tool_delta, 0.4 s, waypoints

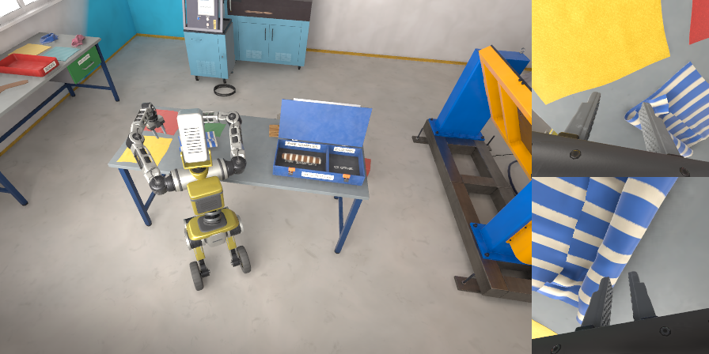R -451 1323 1540, 0 100 0, 82 0 -57, 22. L -673 1264 1552, 18 98 -3, 68 -10 73, 50. Base. Camera 1386, 2 73 68, 100 -2 0

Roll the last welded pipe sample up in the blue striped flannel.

R500501515500500498500 L500500500
